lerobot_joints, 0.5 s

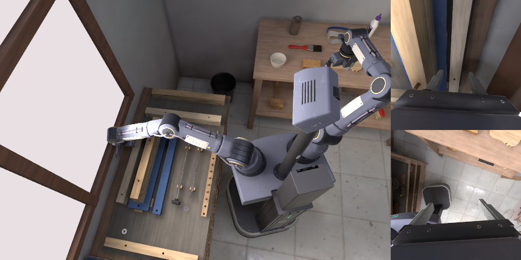R joints 9 -1 -4 98 -20 79 -10, 355 -370 400, 0 0 -100, 0 -100 0, 110. L joints 56 55 -35 39 35 74 78, 329 755 157, 18 -8 -98, 38 93 0, 60. Torso joints 595. Base. Camera -368 391 1517, 46 -1 -89, -20 -98 -9
{"right_j1.pos": 9.2, "right_j2.pos": -1.3, "right_j3.pos": -4.4, "right_j4.pos": 98.1, "right_j5.pos": -19.9, "right_j6.pos": 79.0, "right_j7.pos": -10.4, "right_grip.pos": 100, "left_j1.pos": 55.8, "left_j2.pos": 54.6, "left_j3.pos": -34.7, "left_j4.pos": 38.8, "left_j5.pos": 34.6, "left_j6.pos": 74.5, "left_j7.pos": 78.4, "left_grip.pos": 55, "t1.pos": 594.8, "forward.pos": 0.0, "left.pos": 0.0, "turn_left.pos": 0.0}

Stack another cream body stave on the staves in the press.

{"right_j1.pos": 9.2, "right_j2.pos": -1.2, "right_j3.pos": -4.4, "right_j4.pos": 98.1, "right_j5.pos": -19.9, "right_j6.pos": 79.0, "right_j7.pos": -10.4, "right_grip.pos": 100, "left_j1.pos": 58.2, "left_j2.pos": 60.8, "left_j3.pos": -38.5, "left_j4.pos": 37.3, "left_j5.pos": 29.9, "left_j6.pos": 68.6, "left_j7.pos": 77.6, "left_grip.pos": 55, "t1.pos": 594.7, "forward.pos": 0.0, "left.pos": 0.0, "turn_left.pos": 0.0}
